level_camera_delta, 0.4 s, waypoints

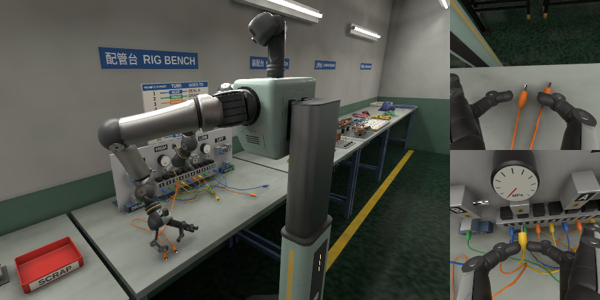R -272 477 1169, -44 78 44, 71 1 70, 7, tips 0 -16 130, 23 98 133, 0 9 131, -23 104 128. L -205 608 765, 52 74 -44, -73 12 -67, 36, tips 0 28 129, 23 -103 129, 0 -26 131, -23 -103 129. Base. Camera 637, -1 29 96, 100 2 0

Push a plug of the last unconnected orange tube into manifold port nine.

R489501510501499500493t500518487i500502498m500474479r500500500 L500500500500500500500t500501500i500500500m500499500r500500500 B500500500
